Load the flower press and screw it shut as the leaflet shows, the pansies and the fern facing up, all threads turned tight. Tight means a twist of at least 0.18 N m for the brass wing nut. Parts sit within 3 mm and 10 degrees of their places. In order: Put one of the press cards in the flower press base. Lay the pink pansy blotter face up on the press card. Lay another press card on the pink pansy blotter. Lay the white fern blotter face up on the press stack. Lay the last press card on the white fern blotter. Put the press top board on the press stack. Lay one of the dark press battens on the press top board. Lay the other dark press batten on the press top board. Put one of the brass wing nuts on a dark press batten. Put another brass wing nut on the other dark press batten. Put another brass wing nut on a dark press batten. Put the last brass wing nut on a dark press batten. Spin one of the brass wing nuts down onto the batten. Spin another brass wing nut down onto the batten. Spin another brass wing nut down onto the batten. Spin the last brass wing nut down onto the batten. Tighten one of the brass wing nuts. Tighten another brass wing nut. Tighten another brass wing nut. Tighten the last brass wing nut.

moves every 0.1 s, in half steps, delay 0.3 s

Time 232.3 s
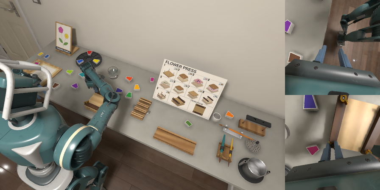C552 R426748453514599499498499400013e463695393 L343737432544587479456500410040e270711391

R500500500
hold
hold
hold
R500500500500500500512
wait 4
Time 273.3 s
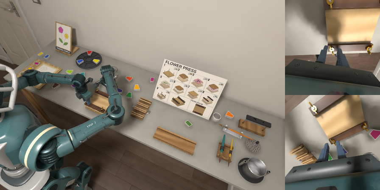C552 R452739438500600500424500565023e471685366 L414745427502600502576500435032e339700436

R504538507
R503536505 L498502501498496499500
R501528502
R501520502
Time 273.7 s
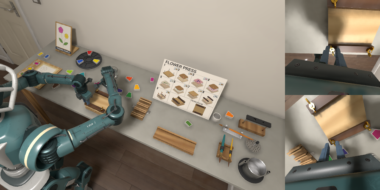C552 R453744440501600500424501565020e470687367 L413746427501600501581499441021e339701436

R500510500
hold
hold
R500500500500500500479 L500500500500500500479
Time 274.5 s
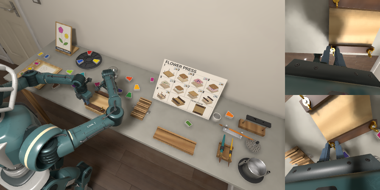C552 R453748440501600500424501565014e470690367 L413746427502600500581499441014e339701436

hold
R500500500500538500500 L500500500502538501500
R500500500500574500500 L500502500502576501500
R500500500500592500500 L500502500501596502500
R500500500502592501500e499502502 L500502500501596502500
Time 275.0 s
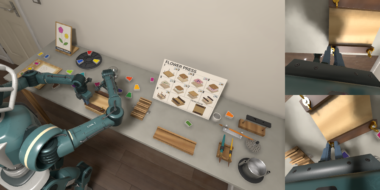C552 R453748440501600500431501572013e470690367 L413746427502600500575499434013e339701436

R500500500502592501500 L500502500499596502500
R500500500502592501500 L500502500500596500500e498482506
R500500500500594500500 L500502500500596500500
R499500502500594500500 L500502500502596501500
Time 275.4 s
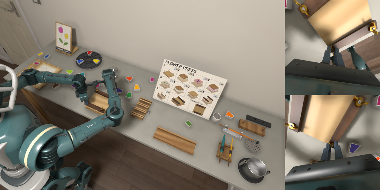C552 R453748440501600500490501599013e469691367 L413746427501600500516500401013e339698437

R499500502500594500500e497502503 L500502500502596501500
R499500502502594501500 L500502500500598500500
R499500502502594501500 L500502500499598502500
R499500502502592501500 L500502500501596502500
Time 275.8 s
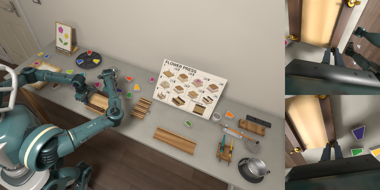C552 R453748440501600499553501585013e469692367 L413746427502600501450502414013e338695438

R499500502502582501500 L501502498500584500500
R499500502502564501500 L501502498500568500500
R499500504502538501500e499498502 L501502498500540500500
hold
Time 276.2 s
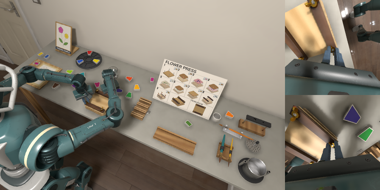C552 R453748440500600499593500538013e469693367 L413746427502600501408502461013e338693438

L501502498500506500500
hold
R500500500500500500500 L500500500500500500500
hold
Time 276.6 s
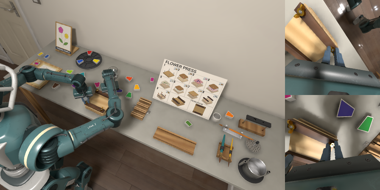C552 R453748439500600499597500523013e469693367 L413746427502600501403502477013e338693438

hold
hold
R499500502500500500517 L500500500500500500517
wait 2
R500500500500502500500
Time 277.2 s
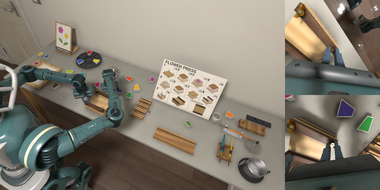C552 R453748439500600499597500524013e469693367 L413746427502600501403502476013e338693438

hold
hold
R501478498 L501480502
R499454496500494500494 L501462504500494500494
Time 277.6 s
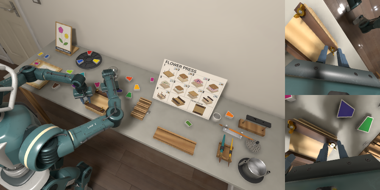C552 R453748440500600499597500523030e469693367 L413746427502600501403502476030e338693438

R499436481502468501500 L502460517500468500500
R499436467500440500500 L502472532500440500500
R500444454500420500500 L505484545500420500500
R496456451498408499500 L505494549500410500500
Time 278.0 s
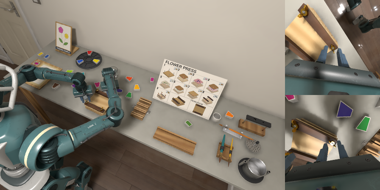C552 R453742439500600499596500527026e470690366 L413741428502600501404502473025e339690439

R493472450498404499500e524482465 L507498550500404500500e511496497
R488484453498404499500e521486466 L512498549500404500500e512492495
R485494457500406500500e520494466 L517496546502406501500
R480500459500406500500 L522496543502406501500
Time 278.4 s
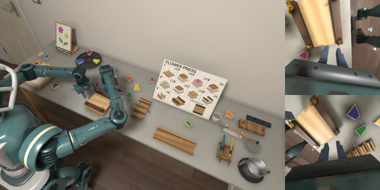C552 R452731430501600500564500577024e476686359 L414738437501600501436501423024e339690438

R474508460498406499500 L529496539502406501500
R469518463498404499500 L531498537501406498500
R466530466498404499500 L536496537502406499500
R463538467498408499500 L536496535502408499500
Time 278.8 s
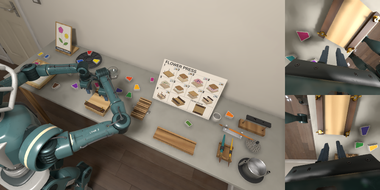C552 R449730421501600501500499600024e479685352 L418737447500600501500501400024e346688435

R468536473500426500500 L533496525502424501500
R476530481499446502500e502504494 L524498519500444500500
R488518491499470502500e501502496 L514498510501470498500
hold
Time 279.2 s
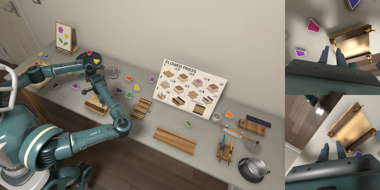C552 R441736413501600500438500578024e480689350 L426737454500600500562500422024e357686428

hold
hold
hold
hold
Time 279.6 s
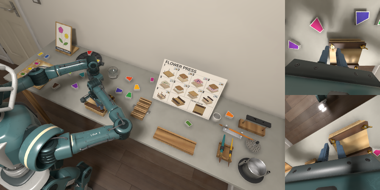C552 R439739412500600501424500565024e480689349 L428736456500600500576500435024e360685425

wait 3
R501514502498508499500 L497514495500502500500
R502528507498516499497 L496528493498504499497
R500536506498514499500 L496540493498504499500
R501536504500510500500 L496540493
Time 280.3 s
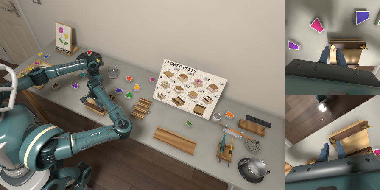C552 R439739412500600500425500566024e480689349 L428737456500600500575500434024e359686426

R501528502 L497532495500502500500
R500518500500502500500 L501520498
L500510500
R500502500
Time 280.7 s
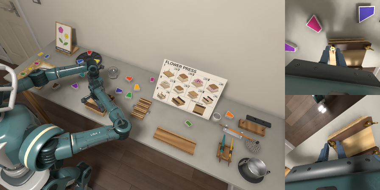C552 R439746413500600499431501573021e479693350 L427744454500600499574499433021e357690426

hold
R500500500500500500479 L500500500500500500479
hold
R500500500
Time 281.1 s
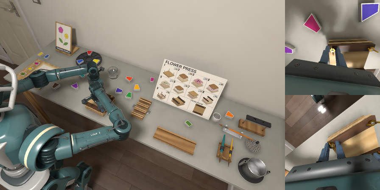C552 R439748413500600499432501573021e479693350 L427746454500600500574499432021e357691426

L500500500
hold
hold
R500500500500532500500 L500500500500542500500
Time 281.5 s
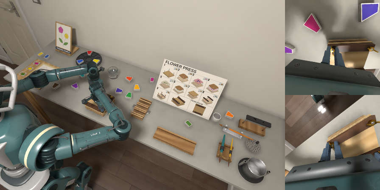C552 R439748413500600499432501573013e479693350 L427746454500600499574499432013e357691426

R500500500500566500500 L500500500500584500500e499490504
R500500500500582500500 L500500500500604500500
R500500500500584500500 L500500500500606500500
R500500500500582500500e500502500 L499500502500604500500
R500500500500582500500 L499500502500604500500
